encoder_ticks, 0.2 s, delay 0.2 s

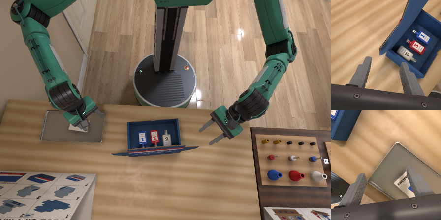R joints 32 63 -37 100 71 -80 -14, 567 -435 992, 16 15 -98, 62 -78 -1, 71. L joints 54 22 -51 88 64 -70 -14, 696 13 1077, 30 -57 -76, -88 -47 1, 50. Torso joints 781. Base. Camera 821 -217 1791, -32 11 -94, 13 99 7
2416,2769,1631,3186,2861,1133,1890,71,2664,2303,1467,3053,2777,1257,1890,50,781,0,0,2048

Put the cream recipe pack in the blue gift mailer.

2415,2794,1621,3110,2946,1133,1498,71,2664,2303,1467,3054,2777,1257,1891,50,781,0,0,2048
